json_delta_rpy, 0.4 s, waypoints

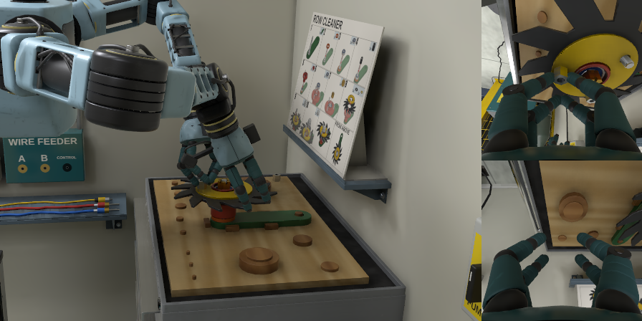R 450 -198 177, 42 0 -91, 0 100 0, 42, tips 19 -29 131, 19 29 131, -19 28 131, -19 -29 131. L 394 24 132, 11 -36 -93, 96 28 0, 13, tips 19 13 131, 19 -16 130, -19 -6 128, -19 5 128. Base. Camera 217 -1198 563, 19 93 -30, 98 -19 4

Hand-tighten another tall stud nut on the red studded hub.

{"right": {"position": {"x": -0.8, "y": -0.5, "z": 0.4}, "rotation": {"roll": 0.4, "pitch": 0.2, "yaw": -0.3}, "thumb": {"thumb_x": 0.0, "thumb_y": 0.8, "thumb_z": -0.2}, "index": {"index_x": 0.0, "index_y": -0.1, "index_z": -0.4}, "middle": {"middle_x": 0.0, "middle_y": 0.3, "middle_z": 0.0}, "ring": {"ring_x": 0.0, "ring_y": -0.3, "ring_z": 0.1}}, "left": {"position": {"x": -12.6, "y": 0.8, "z": 0.8}, "rotation": {"roll": -0.6, "pitch": -0.5, "yaw": -45.3}, "grip": 0.00, "thumb": {"thumb_x": 0.0, "thumb_y": -12.9, "thumb_z": -5.2}, "index": {"index_x": 0.0, "index_y": 17.2, "index_z": -7.4}, "middle": {"middle_x": 0.0, "middle_y": 10.3, "middle_z": -4.9}, "ring": {"ring_x": 0.0, "ring_y": -10.1, "ring_z": -5.7}}, "base": {"forward": -0.1, "left": 0.0, "turn_left": 0.0}}
